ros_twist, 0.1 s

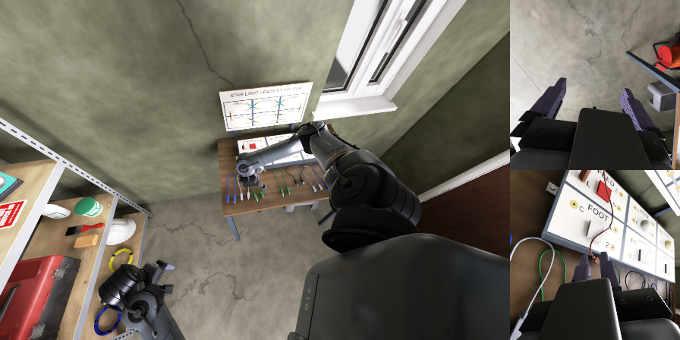R 365 -554 885, 13 -73 -67, -43 -65 63, 21. L 492 63 951, 0 0 -100, 0 -100 0, 94. Base. Head -69 57. Camera 185 -65 1669, 20 -50 -84, -93 -36 0

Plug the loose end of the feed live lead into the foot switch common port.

right_twist: {linear: {x: -0.045, y: -0.014, z: -0.023}, angular: {x: -0.14, y: 0.21, z: -0.20}}
right_gripper: {position: 0.021}
left_twist: {linear: {x: 0.000, y: 0.000, z: 0.000}, angular: {x: 0.00, y: 0.00, z: 0.00}}
left_gripper: {position: 0.094}
cmd_vel: {linear: {x: 0.000, y: 0.000}, angular: {z: 0.00}}
head: {pan: 0.00, tilt: 0.00}
